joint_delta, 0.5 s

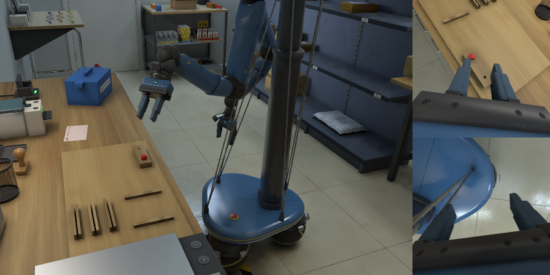R joints 0 -32 72 4 -34 137, 120 -208 527, 10 3 -99, 64 -77 4, 94. L joints 32 4 122 -26 -85 -151, 429 551 990, 27 69 -67, 93 -36 0, 36. Torso joints 680. Base. Camera 264 1638 1465, -2 -89 -45, -100 1 2

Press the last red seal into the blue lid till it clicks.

R501500500500500499500 L550502387506603532500 B500500500
